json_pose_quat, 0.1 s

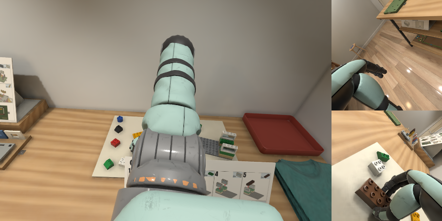R 157 -536 830, 0 0 -100, 100 5 0, 30, tips 13 18 104, 20 60 105, 6 60 105. L 306 152 921, -5 0 -100, -100 0 5, 81, tips 13 10 103, 18 -89 104, 3 -89 105. Base. Head -84 38. Camera 34 -88 1446, 4 -78 -62, -99 -11 7
{"right": {"position": [0.157, -0.536, 0.830], "rotation": [0.001, -0.688, -0.725, 0.001], "gripper": 0.030, "thumb": [0.013, 0.018, 0.104], "index": [0.020, 0.060, 0.105], "middle": [0.006, 0.060, 0.105]}, "left": {"position": [0.306, 0.152, 0.921], "rotation": [0.019, 0.707, -0.707, -0.018], "gripper": 0.081, "thumb": [0.013, 0.010, 0.103], "index": [0.018, -0.089, 0.104], "middle": [0.003, -0.089, 0.105]}, "base": [0.000, 0.000, 0.000], "head": [-1.465, 0.664]}

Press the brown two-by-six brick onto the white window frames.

{"right": {"position": [0.153, -0.537, 0.846], "gripper": 0.015, "thumb": [0.013, 0.020, 0.104], "index": [0.020, 0.059, 0.105], "middle": [0.006, 0.059, 0.105]}, "left": {"rotation": [0.018, 0.707, -0.707, -0.018]}}
